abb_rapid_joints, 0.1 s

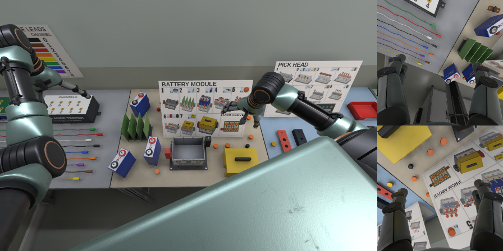R joints -15 56 125 47 -85 -10, 396 -381 208, 22 -2 -98, 76 63 15, 126, tips 0 -75 146, 12 74 147, -12 74 147. L joints 56 0 58 0 -114 90, 656 237 314, 0 0 -100, 0 -100 0, 126, tips 0 75 145, 12 -74 147, -12 -74 147. Torso joints 935. Base. Camera 117 -28 801, 47 -20 -86, -39 -92 0
T_ROB_R: MoveAbsJ [-14.9,56.5,125.0,46.7,-85.1,-10.0], vmax, fine, tool0;
T_ROB_R: g_MoveTo 126.1;
T_ROB_R: Set_thumb [0.0,-74.9,145.6];
T_ROB_R: Set_index [11.5,73.7,146.7];
T_ROB_R: Set_middle [-11.5,73.7,146.7];
T_ROB_L: MoveAbsJ [56.0,0.0,57.9,0.0,-113.9,90.0], vmax, fine, tool0;
T_ROB_L: g_MoveTo 126.1;
T_ROB_L: Set_thumb [0.0,75.2,145.4];
T_ROB_L: Set_index [11.5,-74.1,146.5];
T_ROB_L: Set_middle [-11.5,-74.1,146.5];
Set_torso [934.7];
Set_base [0.0,0.0,0.0];

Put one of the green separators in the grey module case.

T_ROB_R: g_MoveTo 121.8;
T_ROB_R: Set_thumb [0.0,-66.9,145.6];
T_ROB_R: Set_index [11.5,65.7,146.7];
T_ROB_R: Set_middle [-11.5,65.7,146.7];
T_ROB_L: MoveAbsJ [54.5,0.6,60.9,0.1,-113.2,90.1], vmax, fine, tool0;
